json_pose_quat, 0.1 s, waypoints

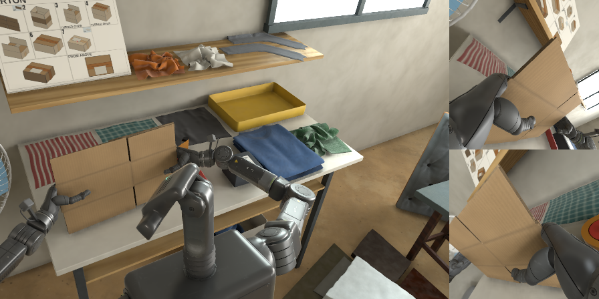R 604 -166 936, -8 96 -26, 100 8 0, 52, tips 15 13 125, 21 80 125, 4 80 125, -12 80 122, -28 83 109. L 582 114 964, 9 -100 0, -100 -9 0, 41, tips 15 -19 124, 21 -75 125, 4 -75 125, -13 -75 122, -27 -77 109. Base. Camera -346 271 1805, 65 -48 -60, -53 -84 10
{"right": {"position": [0.604, -0.166, 0.936], "rotation": [0.448, -0.536, -0.584, -0.414], "gripper": 0.052, "thumb": [0.015, 0.013, 0.125], "index": [0.021, 0.080, 0.125], "middle": [0.004, 0.080, 0.125], "ring": [-0.012, 0.080, 0.122], "little": [-0.028, 0.083, 0.109]}, "left": {"position": [0.582, 0.114, 0.964], "rotation": [0.478, 0.523, -0.476, 0.521], "gripper": 0.041, "thumb": [0.015, -0.019, 0.124], "index": [0.021, -0.075, 0.125], "middle": [0.004, -0.075, 0.125], "ring": [-0.013, -0.075, 0.122], "little": [-0.027, -0.077, 0.109]}, "base": [0.000, 0.000, 0.000]}

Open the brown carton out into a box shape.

{"right": {"position": [0.604, -0.162, 0.936], "rotation": [0.446, -0.536, -0.588, -0.410], "gripper": 0.064, "thumb": [0.015, 0.006, 0.124], "index": [0.021, 0.089, 0.125], "middle": [0.004, 0.088, 0.125], "ring": [-0.012, 0.088, 0.122], "little": [-0.028, 0.090, 0.108]}, "left": {"position": [0.581, 0.111, 0.964], "rotation": [0.480, 0.521, -0.478, 0.519], "gripper": 0.056, "thumb": [0.015, -0.010, 0.124], "index": [0.021, -0.084, 0.125], "middle": [0.004, -0.084, 0.125], "ring": [-0.013, -0.084, 0.122], "little": [-0.027, -0.083, 0.109]}, "base": [0.000, 0.001, 0.000]}
